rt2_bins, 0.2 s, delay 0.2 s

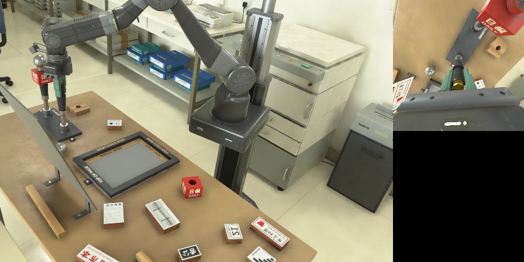R 473 -510 984, 0 0 -100, -94 -34 0, 24. Base. Camera 1271 410 1609, -77 -35 -54, -48 87 12

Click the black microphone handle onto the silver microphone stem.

0 128 128 125 128 128 128 255 128 128 128
